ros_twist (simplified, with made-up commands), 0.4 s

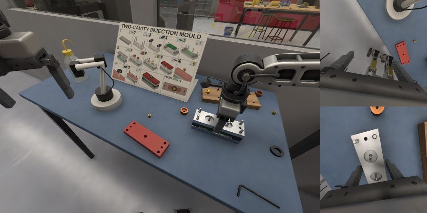R 386 -233 892, 0 0 -100, 89 -46 0, 67. L 349 250 1070, 0 0 -100, 20 -98 0, 110. Base. Camera 121 -5 1254, 70 -5 -71, -6 -100 0

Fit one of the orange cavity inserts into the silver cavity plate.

right_twist: {linear: {x: 0.000, y: 0.000, z: 0.020}, angular: {x: 0.00, y: 0.00, z: 0.00}}
right_gripper: {position: 0.067}
left_twist: {linear: {x: 0.000, y: 0.000, z: 0.000}, angular: {x: 0.00, y: 0.00, z: 0.00}}
left_gripper: {position: 0.110}
cmd_vel: {linear: {x: 0.000, y: 0.000}, angular: {z: 0.000}}
